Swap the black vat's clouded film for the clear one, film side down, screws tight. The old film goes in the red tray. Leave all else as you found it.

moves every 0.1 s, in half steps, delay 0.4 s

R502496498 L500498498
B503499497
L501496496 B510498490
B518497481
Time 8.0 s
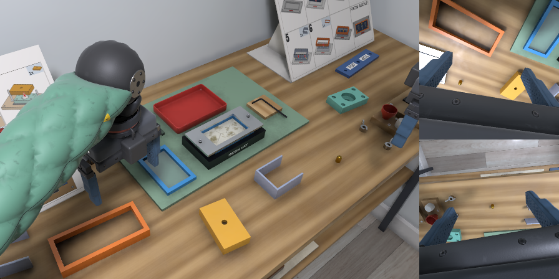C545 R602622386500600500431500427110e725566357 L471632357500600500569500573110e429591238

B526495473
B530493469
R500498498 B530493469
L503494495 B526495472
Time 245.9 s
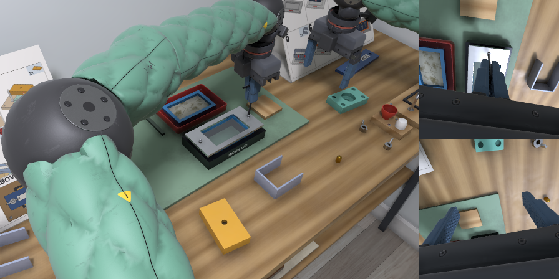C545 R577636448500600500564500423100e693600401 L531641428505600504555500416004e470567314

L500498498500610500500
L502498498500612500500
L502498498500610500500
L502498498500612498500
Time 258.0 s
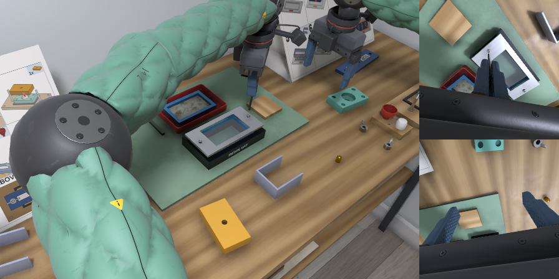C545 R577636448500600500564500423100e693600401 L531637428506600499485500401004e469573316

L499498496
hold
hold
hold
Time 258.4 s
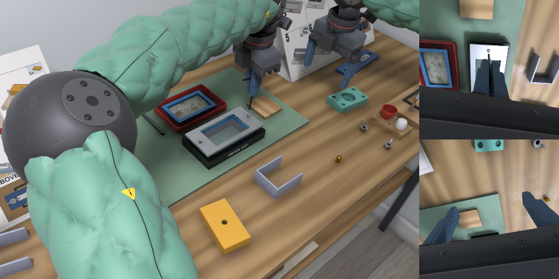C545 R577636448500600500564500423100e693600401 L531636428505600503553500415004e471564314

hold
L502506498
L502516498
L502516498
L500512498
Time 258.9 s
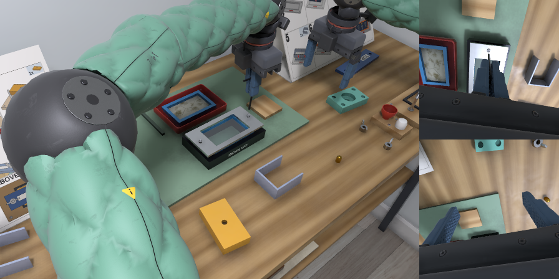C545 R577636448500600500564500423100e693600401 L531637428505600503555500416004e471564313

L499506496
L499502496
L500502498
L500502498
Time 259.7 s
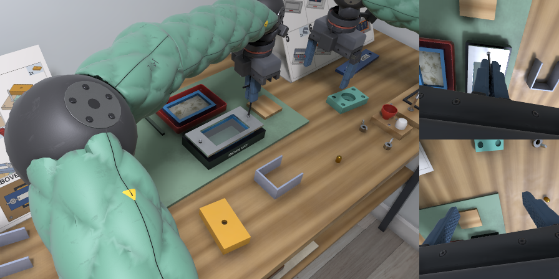C545 R577636448500600500564500423100e693600401 L531641428505600503555500416004e471566314

hold
L501496496500546500500
L502496498500592500500
L500498498500610500500
L502498498500612498500
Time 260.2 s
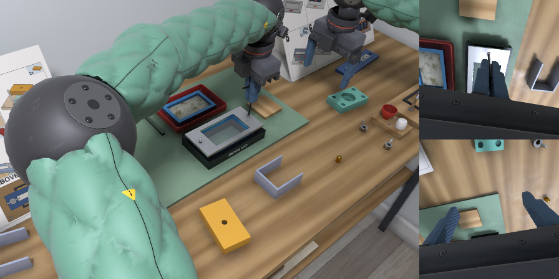C545 R577636448500600500564500423100e693600401 L531642428505600503555500416004e471566314

L502498498500608498500
L502498498500610500500
L501498496502610498500
L501498496502612498500
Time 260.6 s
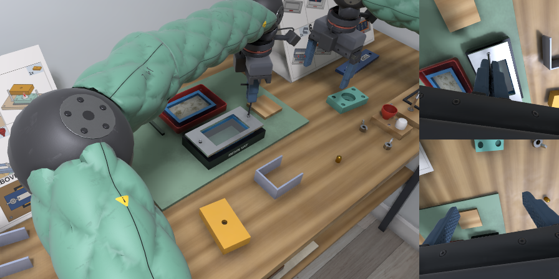C545 R577636448500600500564500423100e693600401 L531642429505600500502500400004e469572316

L501498496500610498500
L503498495500610498500
L503498495500610498500e516526517
L501498496500608498500
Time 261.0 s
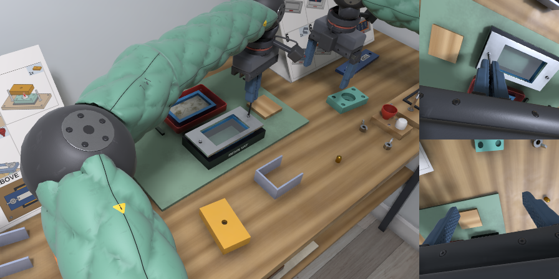C545 R577636448500600500564500423100e693600401 L531642429504600495427499431004e469579319

L501498496500610498500
L501498496500612498500
L501498496500610498500
L501498496498610498500
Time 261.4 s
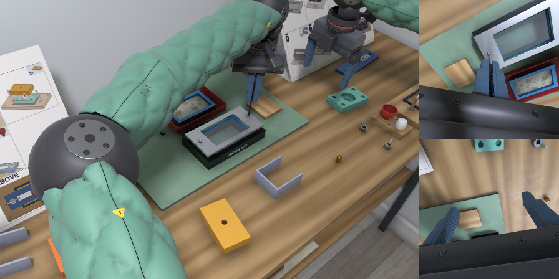C545 R577636448500600500564500423100e693600401 L532642429499600494400500509004e470583320

L501498496498608498500
L501498496500610498500
L501498494500612498500
L501498494500610498500
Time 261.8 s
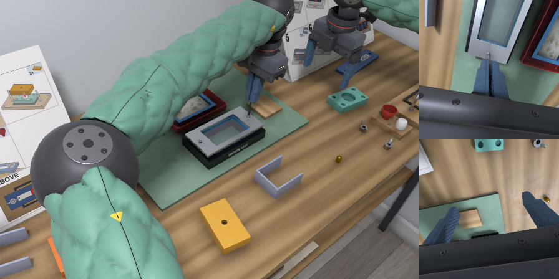C545 R577636448500600500564500423100e693600401 L532642428495600497440500580004e469586321

L501498496498612500500
L499498496498608500500e501520506
L499498496498610498500
L499498496498608498500
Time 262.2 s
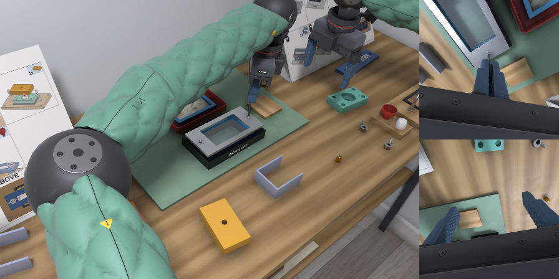C545 R577636448500600500564500423100e693600401 L532642428494600502519500598004e467589320

L499498496498604500500
L501494496500574500500
L501486496500530500500
L501484496498474500500
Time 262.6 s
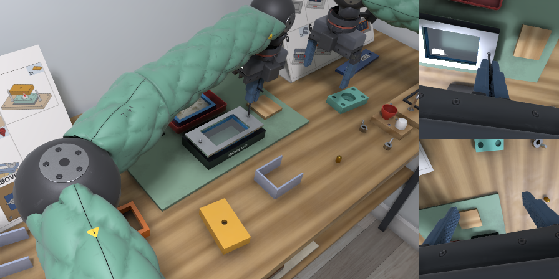C545 R577636448500600500564500423100e693600401 L532642428497600506586500551004e464592319

L501486496498426500500
L500494498500400500500
L500494498500392502500
L499494496500392500500
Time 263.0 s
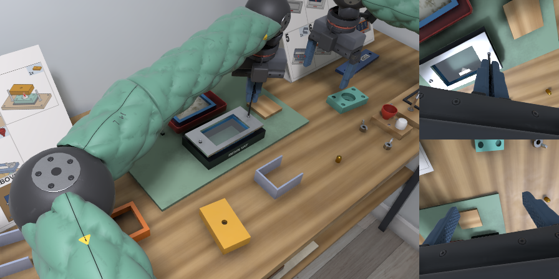C545 R577636448500600500564500423100e693600401 L531641428500600506600500500004e462594318

L501494496502390500500
L500494498502390500500e525490513
L500492498500390500500
L502492498500390500500
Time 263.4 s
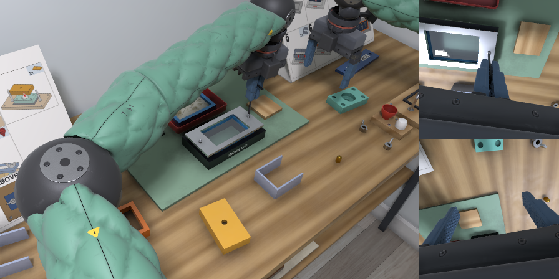C545 R577636448500600500564500423100e693600401 L532640428496600504578501562004e465590319

L502496498500392500500
L500494498500390500500
L499492496500390500500
L499492496500388502500
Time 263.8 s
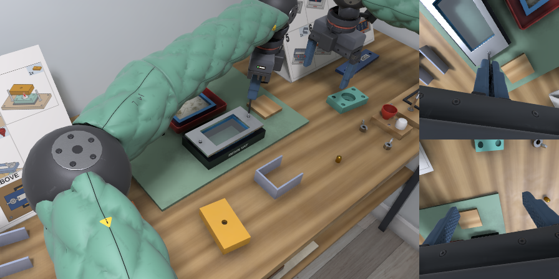C545 R577636448500600500564500423100e693600401 L532639428494600500505500600004e468586320

L500494498500390502500
L500494498502388500500e514494507
L500494498502392500500
L497494497500388500500
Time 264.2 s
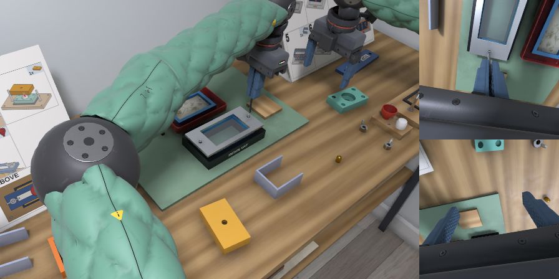C545 R577636448500600500564500423100e693600401 L532639428496600495429501570004e470584321

L499494496500390500500
L499494496500392500500
L500494498500392500500
L500492498500390500500
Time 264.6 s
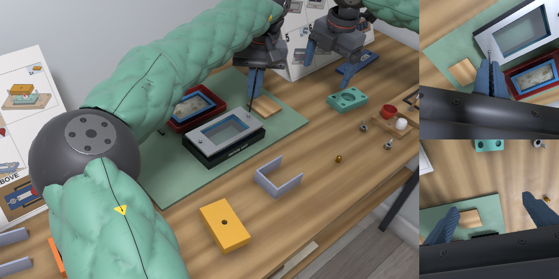C545 R577636448500600500564500423100e693600401 L532638429500600494400500494004e470580320

L499494496500390500500e512478499
L499494496500388500500
L501492496500390500500
L499494496500390500500
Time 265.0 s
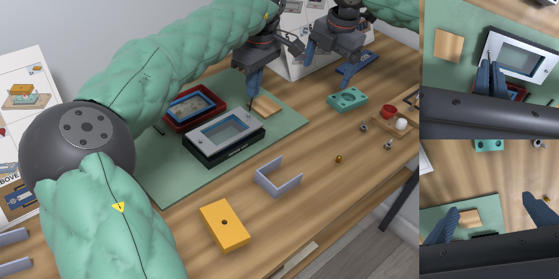C545 R577636448500600500564500423100e693600401 L532638429505600496437500422004e470576318

L500494498500410500500
L500494498502454500500
hold
L499496496500498500500
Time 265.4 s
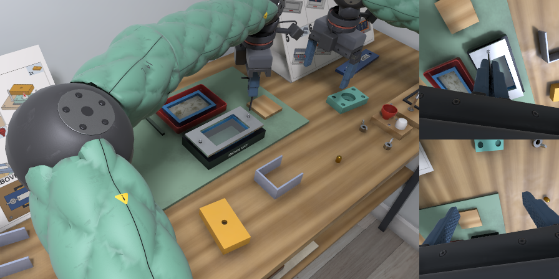C545 R577636448500600500564500423100e693600401 L532637428506600501516500401004e470568315

hold
hold
L499506496
L499516496
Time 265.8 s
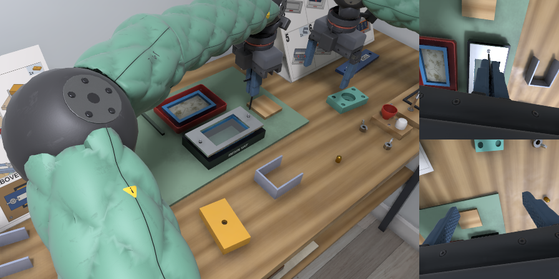C545 R577636448500600500564500423100e693600401 L531637428505600504554500416004e471563313

L500518498
L500512498
L499506496
L499502496
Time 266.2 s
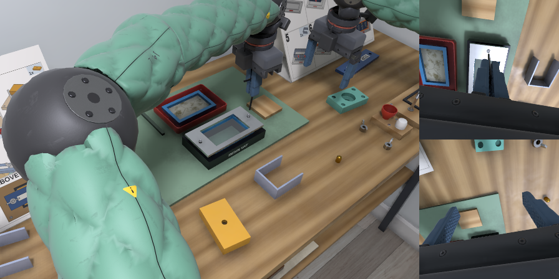C545 R577636448500600500564500423100e693600401 L531637428505600503555500416004e471563314

L499502496
L500502498
L500502498
hold
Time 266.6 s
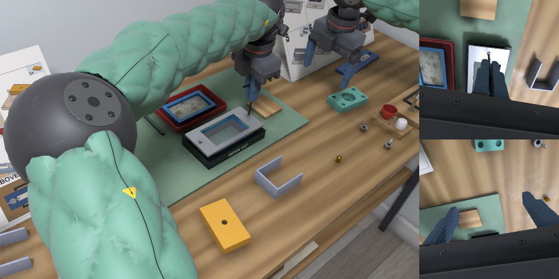C545 R577636448500600500564500423100e693600401 L531641428505600503555500416004e471565314

hold
hold
L499496496500544500500
L499496496500590500500
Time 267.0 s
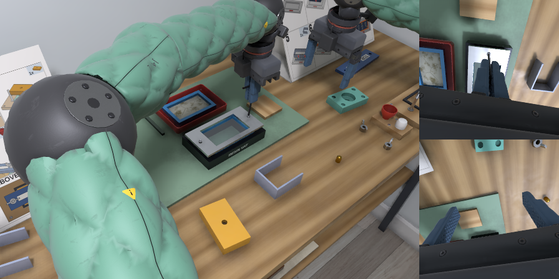C545 R577636448500600500564500423100e693600401 L531642428505600503555500416004e471566314

L500498498500606500500
L500498498500608500500
L502498498502608500500
L502498498502606500500
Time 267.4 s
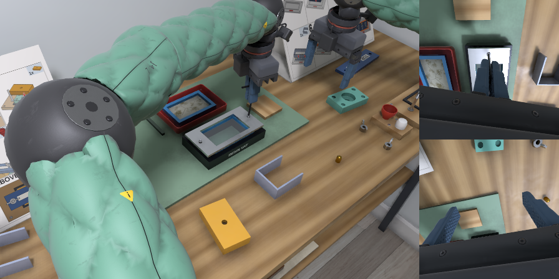C545 R577636448500600500564500423100e693600401 L531642428506600502535500406004e470567315

L502498498500608500500
L502498498500610498500
L502498498500610498500
L501498496500614498500
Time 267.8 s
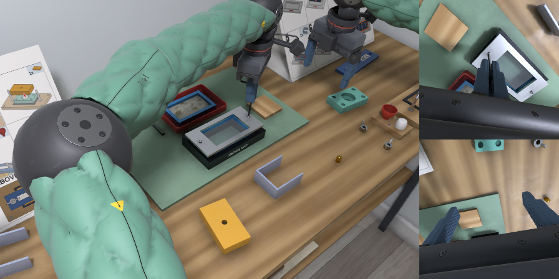C545 R577636448500600500564500423100e693600401 L531642429505600497455500410004e469575317

L501498496500614500500e518524516
L501498496500614498500
L501498496500612498500
L501498496500614498500
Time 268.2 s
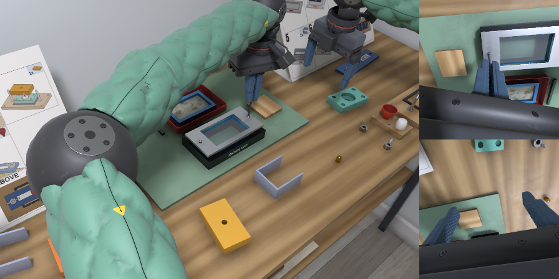C545 R577636448500600500564500423100e693600401 L531642429501600494404500473004e470581320

L501498496500614498500
L501498496500610498500
L501498496500612500500
L501498496500610500500
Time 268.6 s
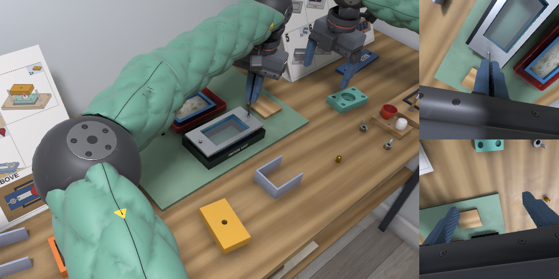C545 R577636448500600500564500423100e693600401 L532642429496600495417500556004e470584321

L499498496498610498500
L499498496498612498500
L501498496500596500500
L501498496500578500500
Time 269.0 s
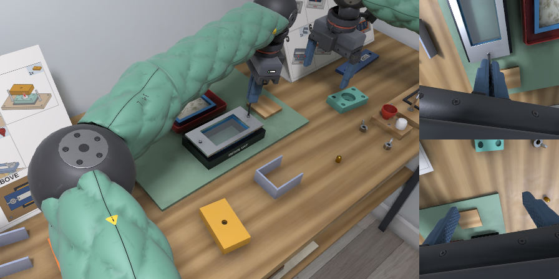C545 R577636448500600500564500423100e693600401 L532642428493600500487500599004e468587321

L499498496500566500500
L499498496500564498500e503514505
L499498496498562498500
L499498496498562500500
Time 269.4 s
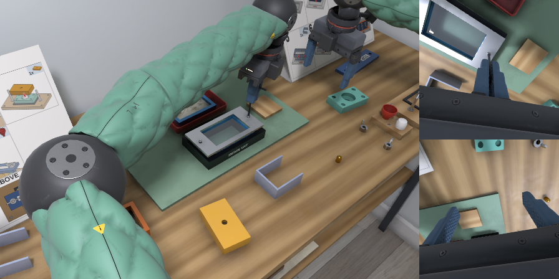C545 R577636448500600500564500423100e693600401 L532642428495600504560500580004e466590320

L499498496500564500500
L499498496500562500500
L500498498500546500500
hold
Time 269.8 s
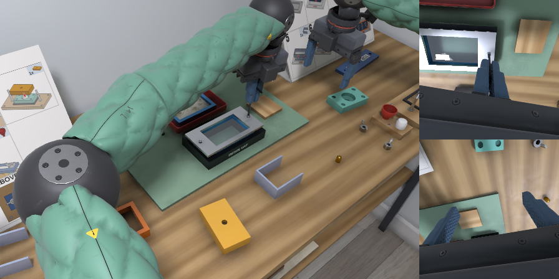C545 R577636448500600500564500423100e693600401 L532642428497600505590500543004e464591319

hold
hold
hold
L500498498500522498500
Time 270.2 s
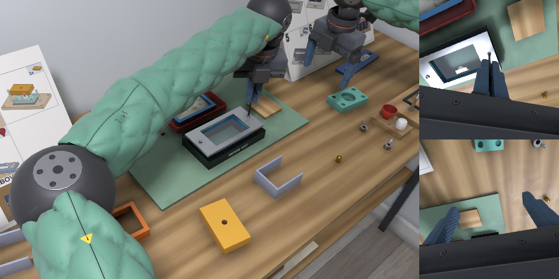C545 R577636448500600500564500423100e693600401 L531642428499600506600500507004e462593318

L500498498500538498500
L500498498500528500500
hold
hold
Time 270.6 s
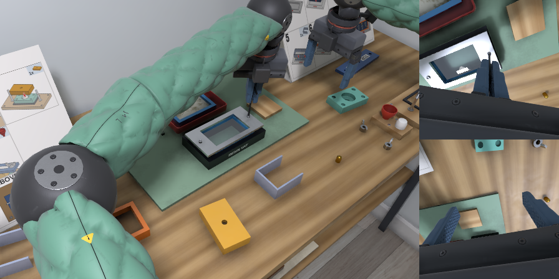C545 R577636448500600500564500423100e693600401 L531642428499600506600501505004e463593318

hold
hold
R481494488497508507492 L502498498500488498500
R460490478493516516479 L502498498500474498500
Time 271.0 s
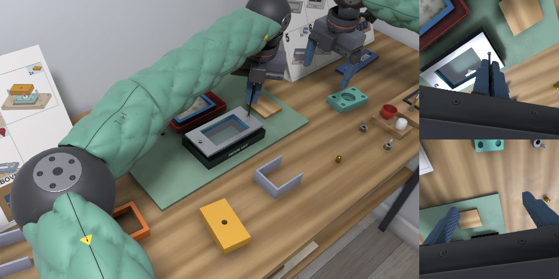C545 R577636448500600500564500423100e693600401 L531642428500600506599501490004e462594318

R440486469489524525500 L500498498500470500500
R426484462489528533462 L500494498500474500500
R412480456487532540500 L499480496502484498500
R405478454485536542460e489508507 L497464497503496493500
R401476453483538543467e489508507 L487462495505502478500
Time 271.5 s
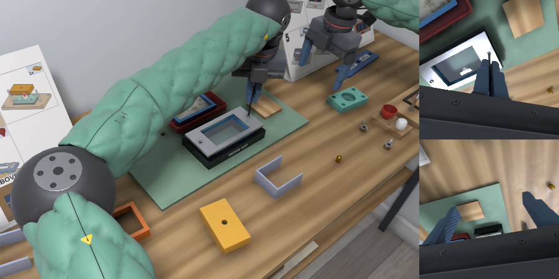C545 R571635445492600497557502418100e693600402 L531642428500600505600500502004e462594318

R403474452483536543470e489512507 L476470493505504460500
R409478459487534540500e491514506 L465478492506504443500
R423480466488530536500 L461480490507506433500
R442484472490522529500 L461478490509506432500
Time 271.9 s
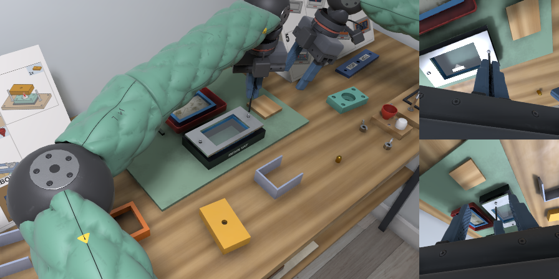C545 R552632436462592493533506406050e691602403 L531638428503600506599496511004e462593318

R461486480494516520500 L465476492508506437500
R481490488496508511500 L472478492507506449500
R495494495499502504497 L480484492506504464500
L490490494503502479500
